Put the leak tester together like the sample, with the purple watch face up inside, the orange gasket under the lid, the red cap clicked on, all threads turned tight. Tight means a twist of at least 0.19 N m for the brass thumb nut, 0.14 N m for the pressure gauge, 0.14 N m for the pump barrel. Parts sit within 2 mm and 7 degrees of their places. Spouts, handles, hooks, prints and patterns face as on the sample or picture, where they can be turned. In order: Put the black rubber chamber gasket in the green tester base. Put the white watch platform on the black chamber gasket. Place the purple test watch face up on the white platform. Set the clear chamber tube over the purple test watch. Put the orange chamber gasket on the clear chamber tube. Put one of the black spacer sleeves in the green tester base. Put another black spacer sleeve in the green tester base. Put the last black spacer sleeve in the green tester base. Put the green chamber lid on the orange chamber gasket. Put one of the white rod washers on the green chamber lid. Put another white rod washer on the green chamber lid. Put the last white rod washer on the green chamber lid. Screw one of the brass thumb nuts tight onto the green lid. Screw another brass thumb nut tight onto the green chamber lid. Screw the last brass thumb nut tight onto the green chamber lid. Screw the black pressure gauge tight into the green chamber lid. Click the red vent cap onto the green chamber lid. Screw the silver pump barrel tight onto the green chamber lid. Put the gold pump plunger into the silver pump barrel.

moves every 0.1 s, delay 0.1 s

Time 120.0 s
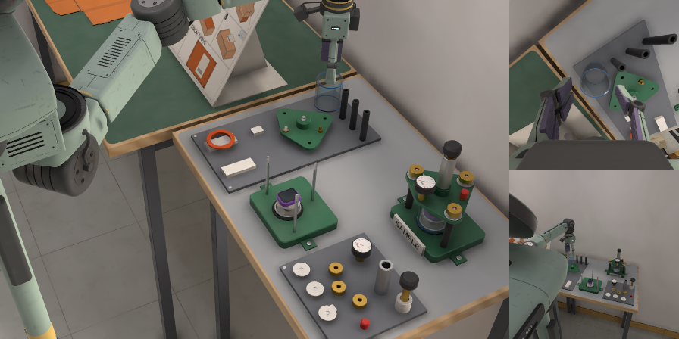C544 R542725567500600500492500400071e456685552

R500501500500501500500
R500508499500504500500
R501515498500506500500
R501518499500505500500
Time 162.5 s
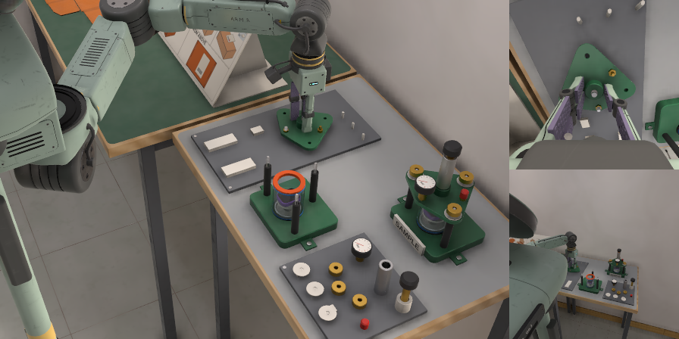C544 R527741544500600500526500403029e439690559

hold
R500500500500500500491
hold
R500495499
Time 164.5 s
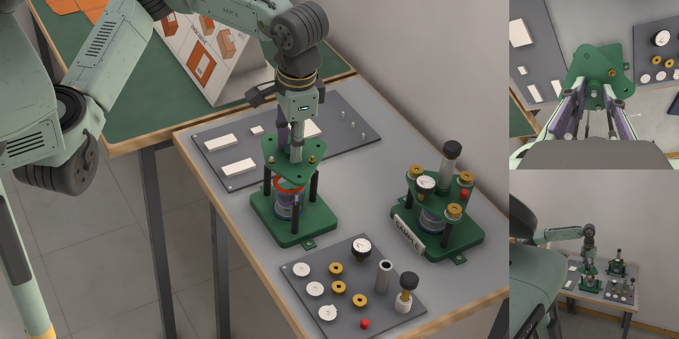C544 R518713486500600501526501403028e454668547

hold
hold
hold
R500500500
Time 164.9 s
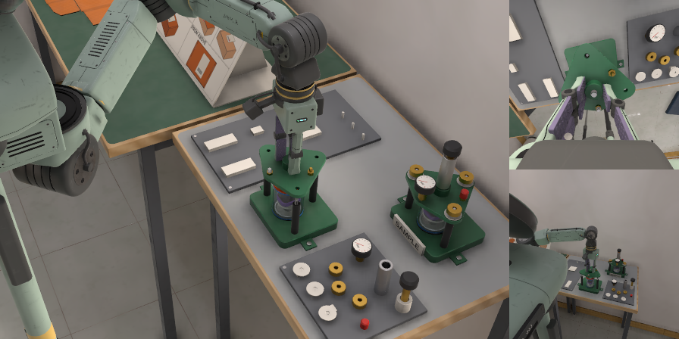C544 R517714484500600500526500403028e454668547

R500502500
R499504500
R499505501
R500505501
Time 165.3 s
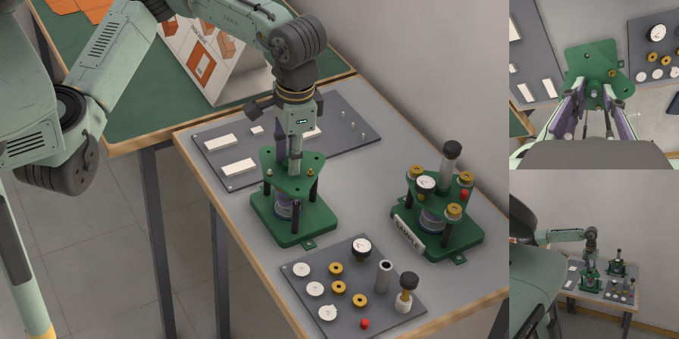C544 R517716484500600500526500403028e454669547

R500504500
R500504500
R500505500
R500505500
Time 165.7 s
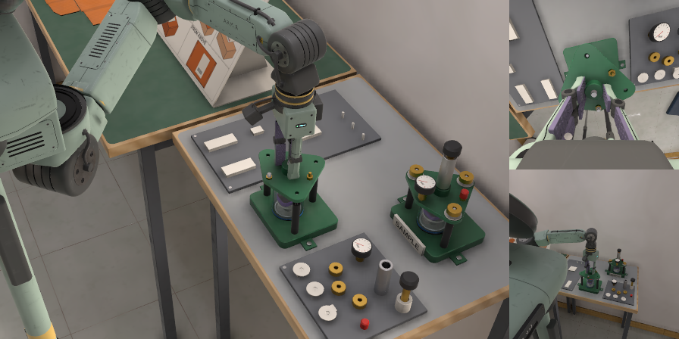C544 R517718484500600500526500404028e454670547

R500505500
R500504500
R500504500
R500504500
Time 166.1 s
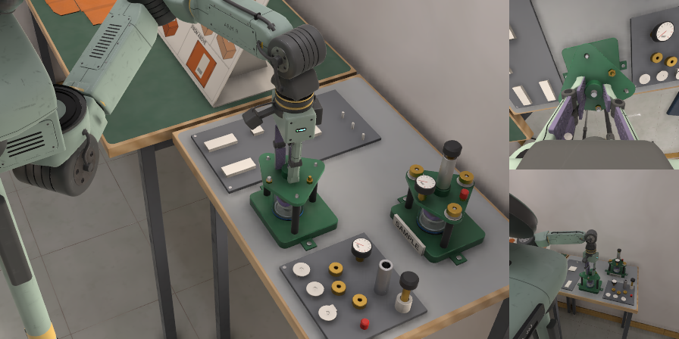C544 R517721484500600500526500403028e455671548

R500505500
R500503500
R500501500
hold
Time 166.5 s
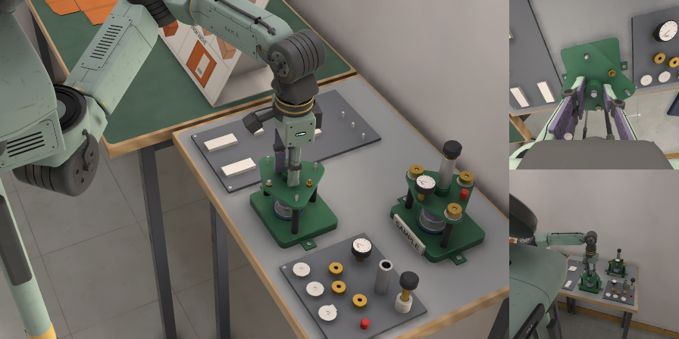C544 R517722484500600500526500403028e455672548

hold
R500501500500500500510
hold
hold
hold
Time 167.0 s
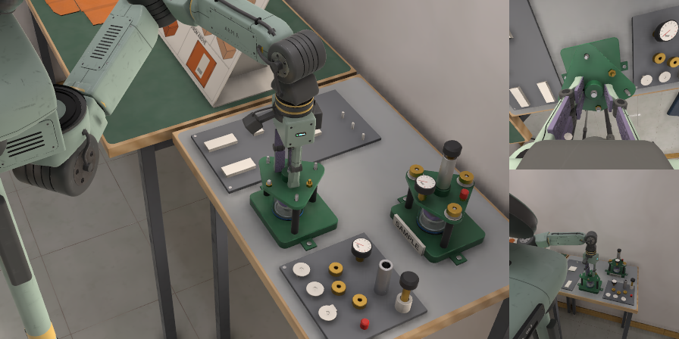C544 R517722484500600500526500403039e455672548

hold
hold
R500495500
R500485500
R500476498e499488495
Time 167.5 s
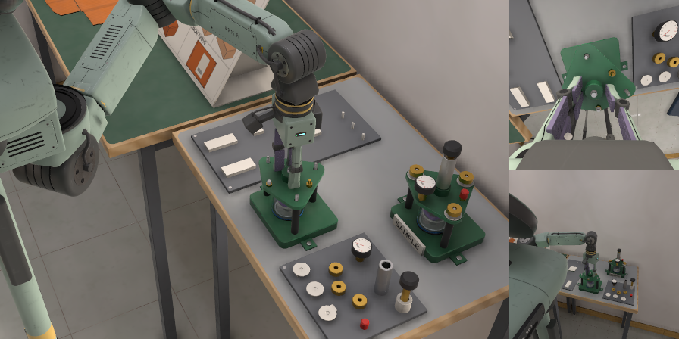C544 R517719484500600500526500403039e455671548

R501472494500502500500e501485492
R502476486500507500503e509488489
R504488475500512500500e519495487
R505497465500516500500e527498483
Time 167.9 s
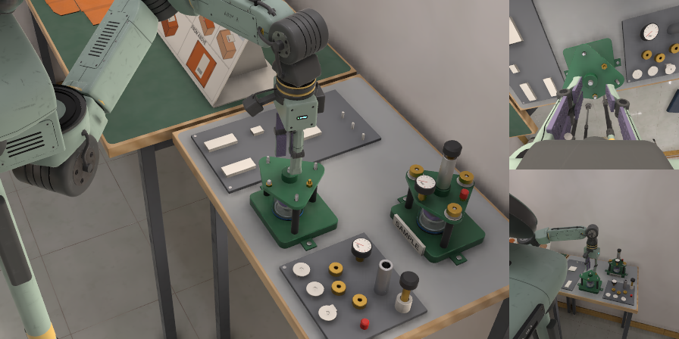C544 R518710478500600500517500401042e458666543

R506503460500518500500e530500481
R506506460500518500500e530502480
R506508459500518500500e530503478
R505510463499518500500
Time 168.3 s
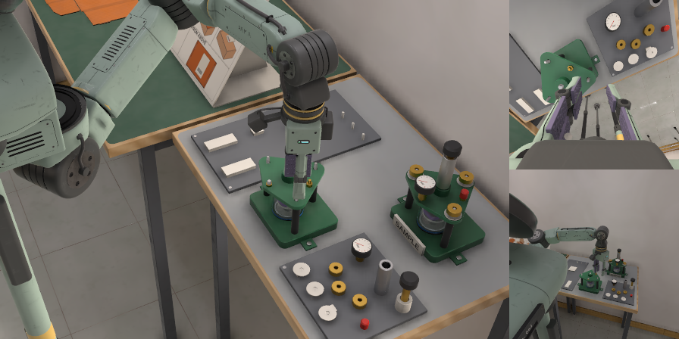C544 R521712460500600501489501401042e472666534

R504512470499517500500
R503519478500513500500
R502530485
R501540490e509515500
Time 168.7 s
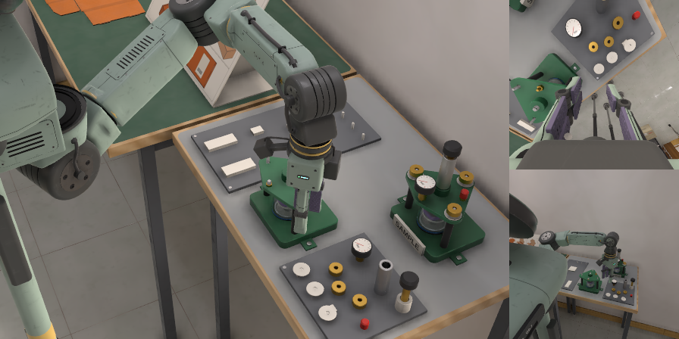C544 R522719450500600501471501404042e481671528

R501544496499500499500e505517504
R500539499e503516505
R500529500
R500517500
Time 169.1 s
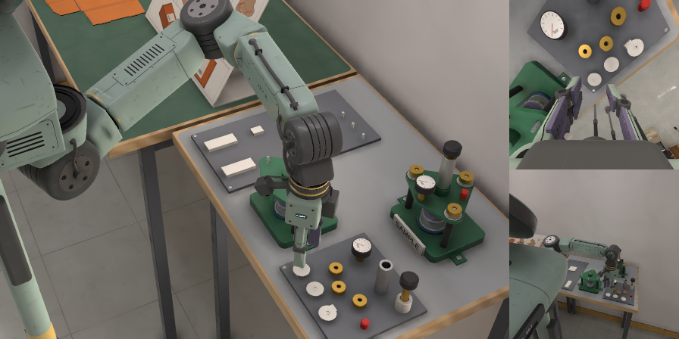C544 R522737449500600500471500404042e483678530

hold
hold
hold
hold
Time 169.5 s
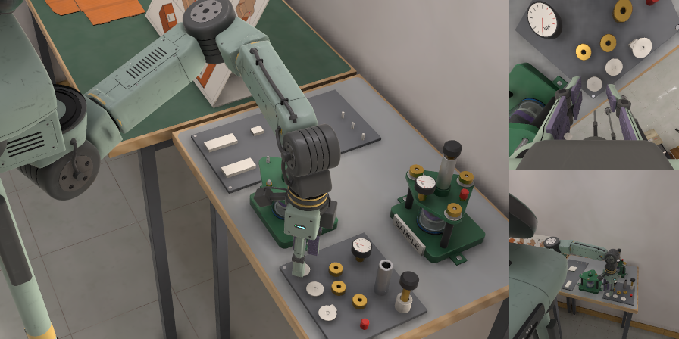C544 R522739449500600500471500404042e483679530

R500506500
R500511500
R500513499
R500512499
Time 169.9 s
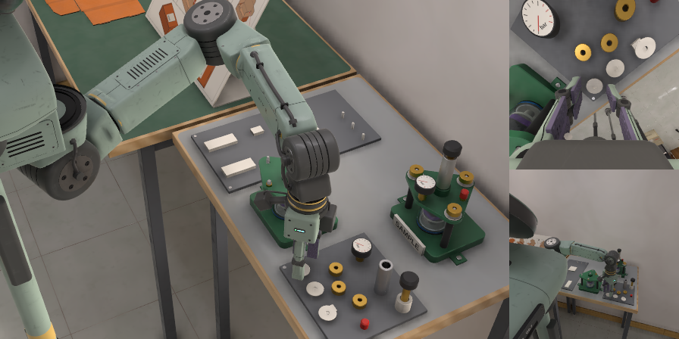C544 R522743448500600500471500404042e483681530

R500507500
hold
hold
R500500500500500500484
hold
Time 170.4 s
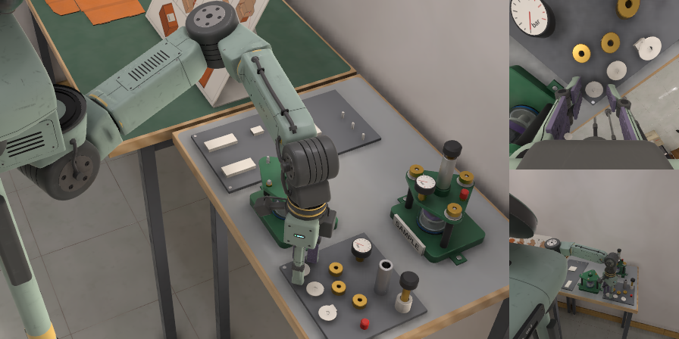C544 R522745448500600500471500404040e484682530

hold
hold
hold
hold
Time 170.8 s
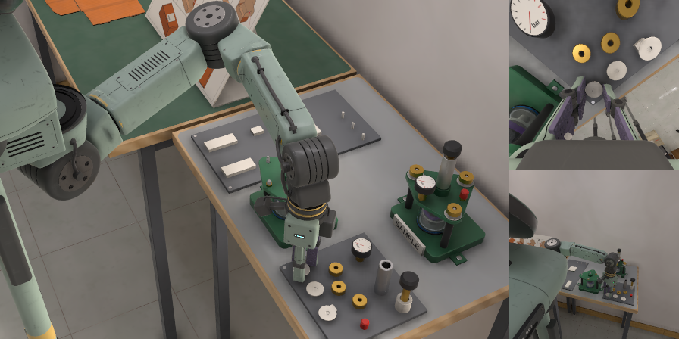C544 R522745448500600500471500404028e484682530

R500495500
R500486500e498491498
R500474500e496485498
R500462500e495482497
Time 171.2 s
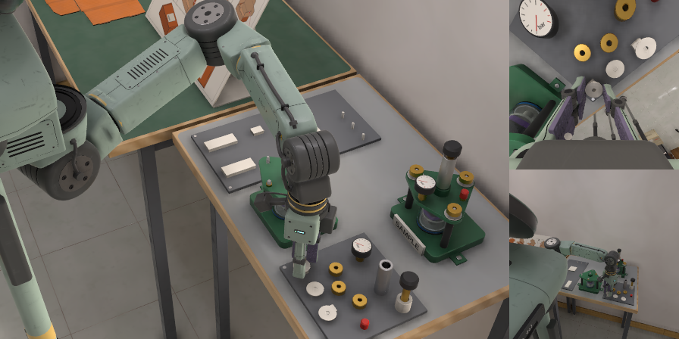C544 R522739448500600500471500404028e483678530

R499456503e493481498
R498453509e489481501
R494459520e483485509
R489472533e475493520
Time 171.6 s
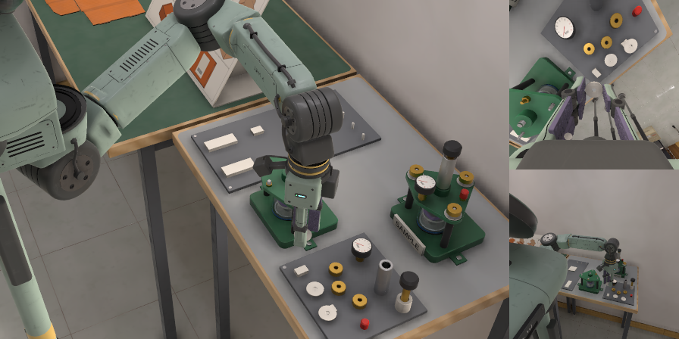C544 R520718455501600500471500404028e477671531

R487483543e469500528
R485490546500500501500e466504529
R485493548
R484496549
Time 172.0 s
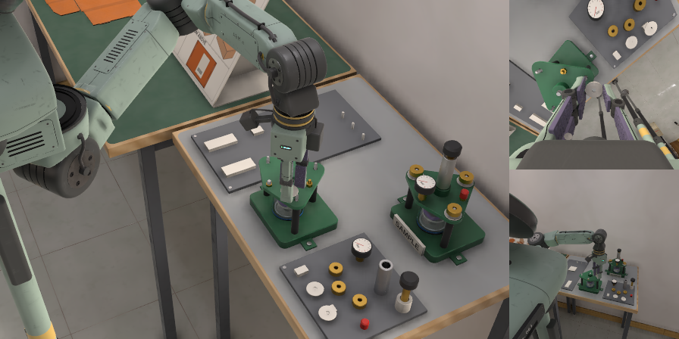C544 R515714472500600500471500404028e463672544

R485499548
R486503545e465512521
R488507536
R492510523e478505510
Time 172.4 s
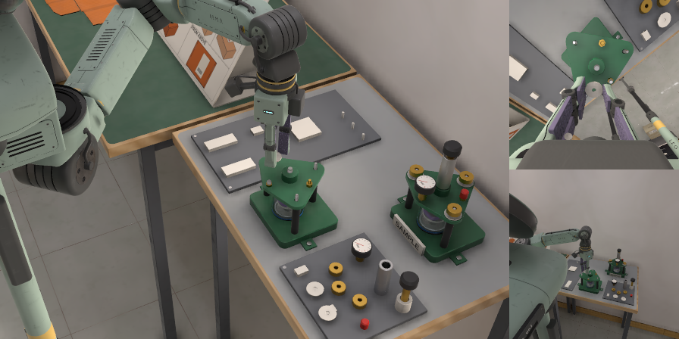C544 R509715491500600499471499404028e448678553

R497509512e486498504
R499504504
hold
R500500500
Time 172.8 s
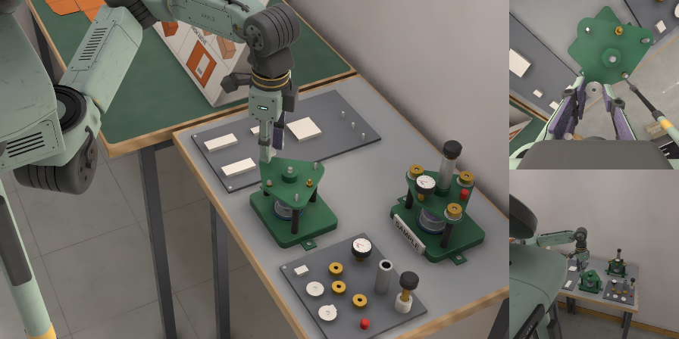C544 R508717494500600500471500404028e444678555

hold
R500502500
R500504500
R501505500
R501505500
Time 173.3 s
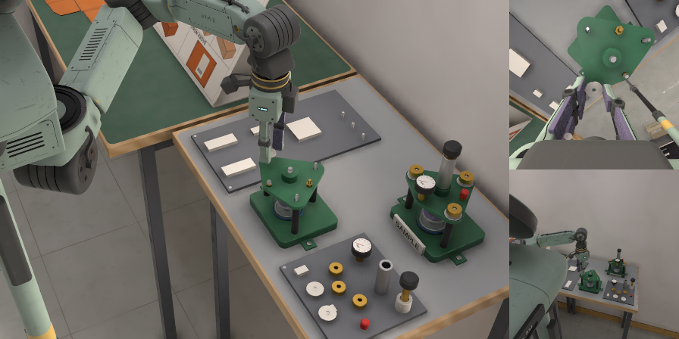C544 R508718494500600500471500404028e444678555

R500505499
R500506499
R500506500
R500505500
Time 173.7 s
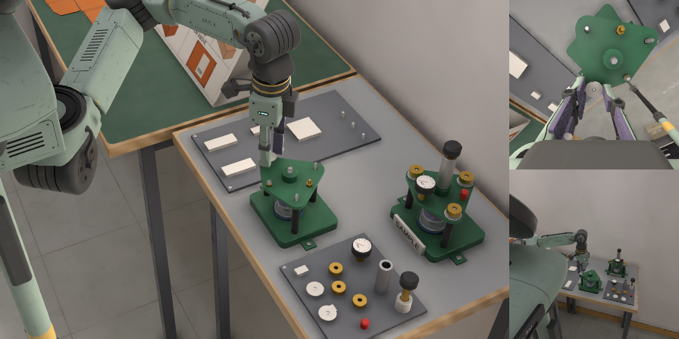C544 R508721494500600500471500404028e444680555

R500505500
R500505500
R500504500
hold
